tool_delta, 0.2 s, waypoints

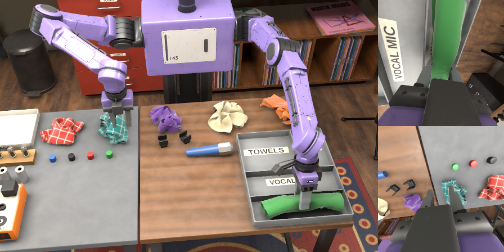R -247 1044 1024, 0 100 0, -100 0 -9, 39. L 314 1125 764, 2 97 -26, 7 -26 -96, 43. Base. Camera 1177, -2 72 69, 100 2 0

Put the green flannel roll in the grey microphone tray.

R499499499500501500500 L500500516500500500498 B500500500
